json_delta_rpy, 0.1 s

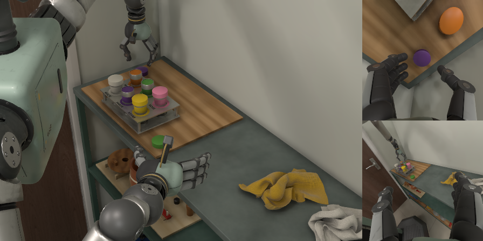R 386 -43 318, 15 94 -30, 97 -19 -13, 126, tips 0 -75 145, 23 74 147, 0 74 147, -23 74 147. L 204 824 73, 1 0 -100, -99 16 0, 64, tips 0 41 145, 23 -39 147, 0 -40 146, -23 -39 146. Base. Camera 481 -1030 1122, -6 81 -58, 100 6 -2

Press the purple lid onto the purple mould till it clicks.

{"left": {"position": {"x": 0.7, "y": -0.1, "z": -0.5}}}
